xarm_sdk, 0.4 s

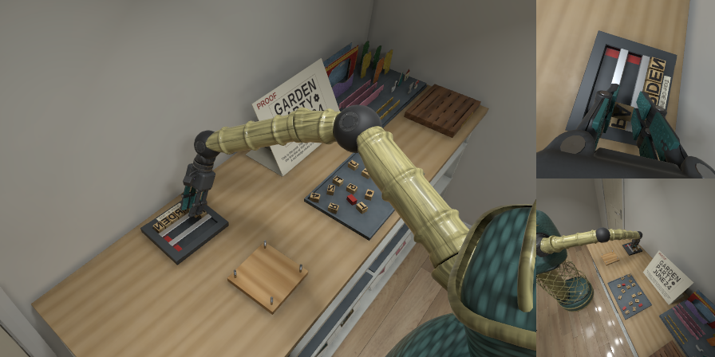R 958 -139 83, -1 42 -91, 100 2 -1, 31. Base. Camera 124 343 1149, 50 -50 -71, -70 -71 1
arm.set_servo_cartesian([958.0, -138.5, 83.2, -179.5, -24.8, 90.7])
arm.set_gripper_position(235)
base.move(0.0, 0.0, 0.0)

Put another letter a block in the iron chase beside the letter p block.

arm.set_servo_cartesian([959.0, -134.6, 82.0, -179.7, -25.2, 91.1])
arm.set_gripper_position(176)
